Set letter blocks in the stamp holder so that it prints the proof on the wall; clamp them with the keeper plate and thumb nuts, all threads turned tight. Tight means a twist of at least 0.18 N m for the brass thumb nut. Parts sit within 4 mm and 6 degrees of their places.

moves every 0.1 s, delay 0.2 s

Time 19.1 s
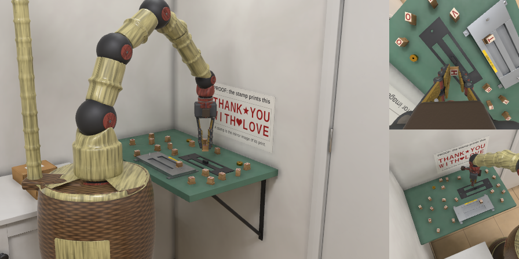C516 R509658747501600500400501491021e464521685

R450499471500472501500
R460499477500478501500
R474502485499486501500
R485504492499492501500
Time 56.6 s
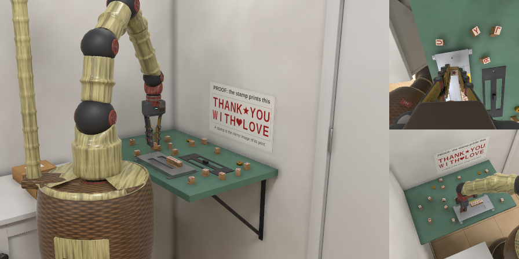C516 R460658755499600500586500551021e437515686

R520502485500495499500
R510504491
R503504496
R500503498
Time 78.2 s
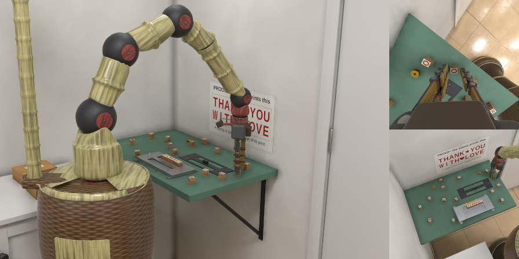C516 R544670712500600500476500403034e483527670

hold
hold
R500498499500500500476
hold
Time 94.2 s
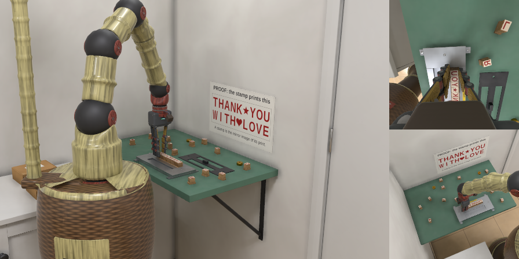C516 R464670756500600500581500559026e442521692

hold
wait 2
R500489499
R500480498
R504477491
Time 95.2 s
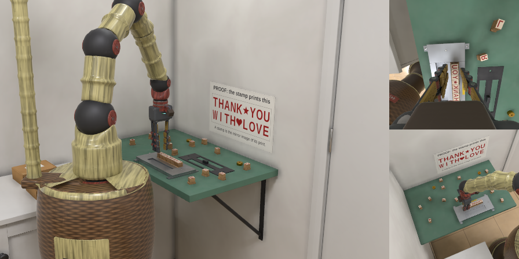C516 R466663753500600500581500558034e442517686

R527498446499505500500
R527499447499505500500
R527499447499505500500
R527499446499505500500
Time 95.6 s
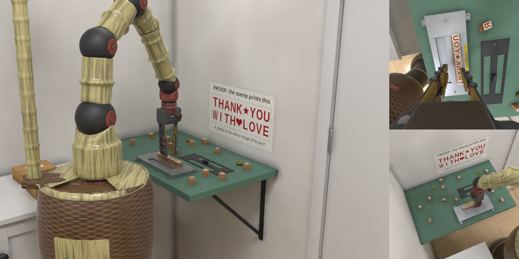C516 R476662733500600500585500552034e445511674

R527498447499505499500
R527498447499506499500
R525499448499505499500
R522500455499504499500
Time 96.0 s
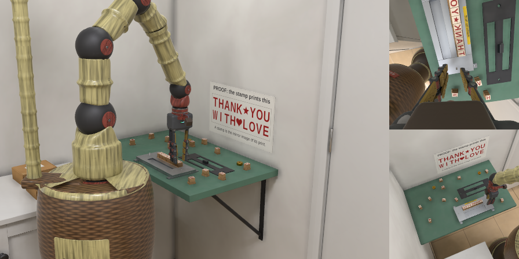C516 R485662714499600501588501547034e449508663

R517501464499504499500
R511505476
R506508487
R502509495
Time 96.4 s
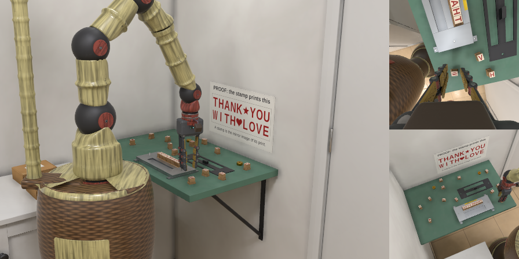C516 R496662693499600501592500540034e452507654

R500508498
R499505498
hold
R499499499
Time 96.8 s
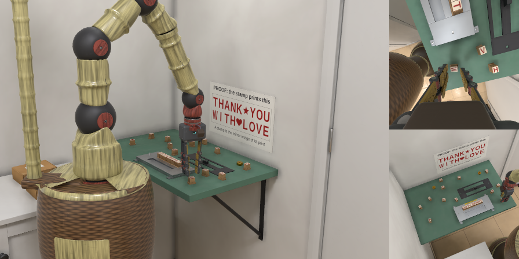C516 R498666690499600500592501539034e455508655

R499499499500501500500
hold
hold
hold
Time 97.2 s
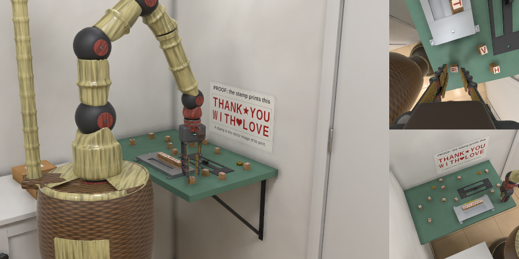C516 R498667689500600500592500539034e456509656

hold
hold
hold
R498498500
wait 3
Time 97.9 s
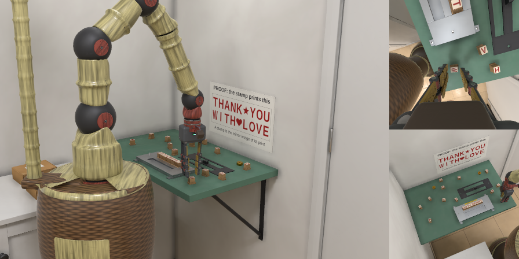C516 R498667690500600500592501539034e456509656

R499505499500497500500
R498511499500495500500
R498512500500496500500
R498508500
R499503499
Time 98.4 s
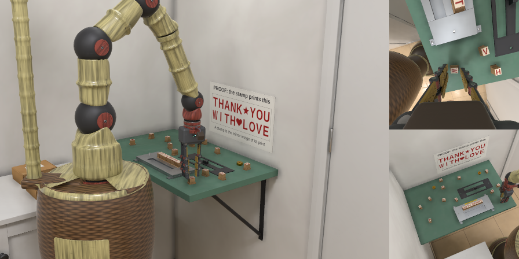C516 R497669690499600500591501542034e457510657

hold
hold
R499499499
hold
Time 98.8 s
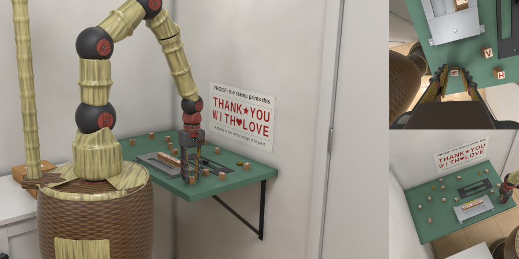C516 R497672690499600500590501543034e458512658

hold
R499498499500500500476
hold
hold
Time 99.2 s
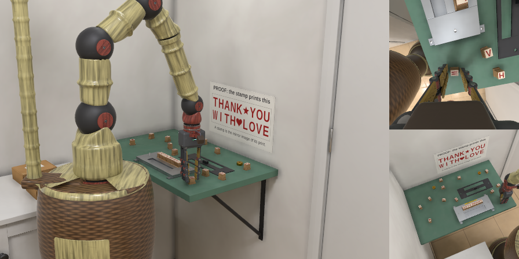C516 R497672690499600500590501543034e459512658

hold
hold
hold
hold
hold
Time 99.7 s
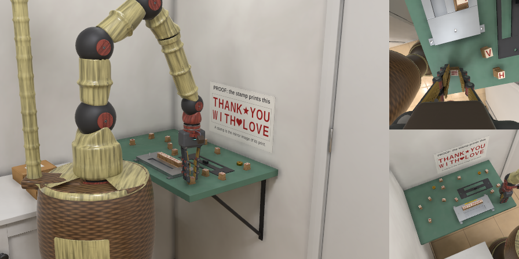C516 R497672690499600500590501543022e459512658

hold
hold
hold
hold
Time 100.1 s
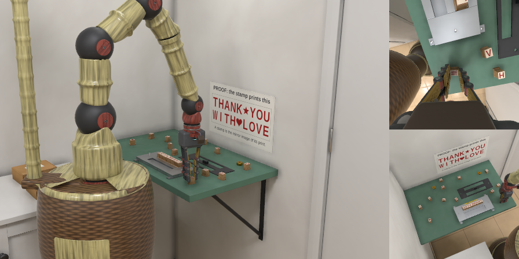C516 R497672690499600500590501543021e459512658

R499485500
R498471501
R494466507500498499500
R487473514500497500500
R478483529500495500500
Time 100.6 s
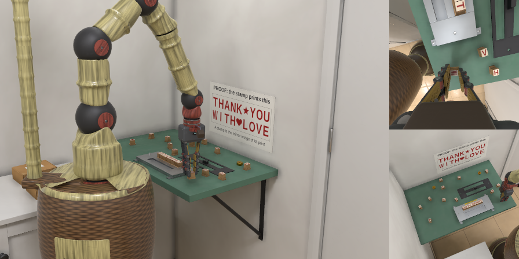C516 R497665690500600500590500543021e455509656

R471490540500493501500
R465496546500492501500
R465498545501492501500
R469500538501493501500
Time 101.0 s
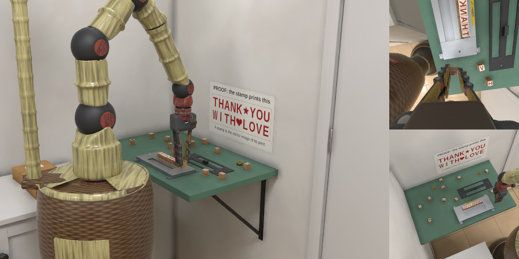C516 R488659703500600499586500550021e448505657

R476500530502494501500
R485502519502496501500
R492504510
R497505504
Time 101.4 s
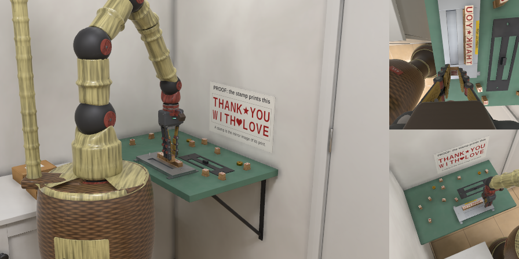C516 R477659717500600499582500557021e444507665

R499504501
hold
R499500499
R499499499
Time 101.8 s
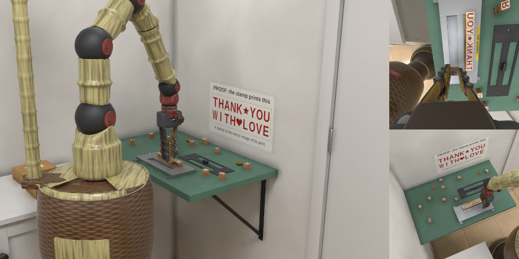C516 R475661720500600500581500559021e444508667

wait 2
R500505499
R500511499
R500514499
R500512499
